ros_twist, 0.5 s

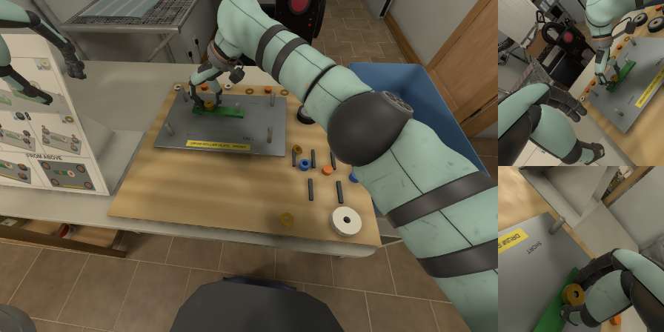R 604 177 58, 0 0 -100, 0 100 0, 31, tips 13 17 104, 18 61 106, 4 61 106. L 418 298 243, 0 0 -100, -98 17 0, 42, tips 12 -12 104, 17 -66 105, 3 -67 105. Base. Head 7 42. Camera 224 13 392, 51 9 -85, 12 -99 -4

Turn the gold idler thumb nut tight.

right_twist: {linear: {x: -0.001, y: 0.001, z: 0.000}, angular: {x: 0.00, y: 0.00, z: 0.00}}
right_gripper: {position: 0.008}
right_thumb: {thumb_x: 0.000, thumb_y: 0.004, thumb_z: 0.000}
right_index: {index_x: 0.000, index_y: -0.021, index_z: 0.000}
right_middle: {middle_x: 0.000, middle_y: -0.021, middle_z: 0.000}
left_twist: {linear: {x: 0.000, y: 0.000, z: 0.000}, angular: {x: 0.00, y: 0.00, z: 0.00}}
left_gripper: {position: 0.042}
left_thumb: {thumb_x: 0.000, thumb_y: 0.000, thumb_z: 0.000}
left_index: {index_x: 0.000, index_y: 0.000, index_z: 0.000}
left_middle: {middle_x: 0.000, middle_y: 0.000, middle_z: 0.000}
cmd_vel: {linear: {x: 0.000, y: 0.000}, angular: {z: 0.000}}
head: {pan: 0.00, tilt: 0.00}
